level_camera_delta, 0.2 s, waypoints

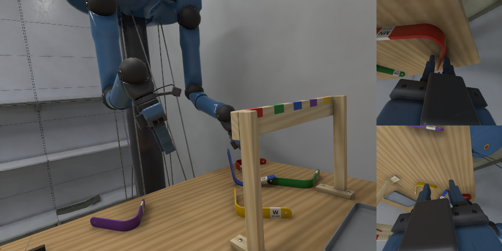R -73 132 615, 30 95 3, -33 7 94, 48. L 246 277 893, 45 89 -8, 17 0 98, 24. Base. Camera 1078, -1 12 99, 100 9 0

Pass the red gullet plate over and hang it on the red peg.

R499500500500501500500 L500500500500499501476 B500500500
